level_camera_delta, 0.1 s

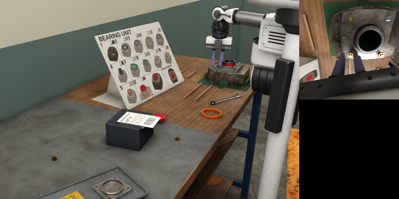R 309 418 1463, 0 100 0, 96 0 -28, 21. Base. Camera 1360, 0 38 93, 100 0 0

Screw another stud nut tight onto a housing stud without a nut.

R503500499500501499506 B500500500
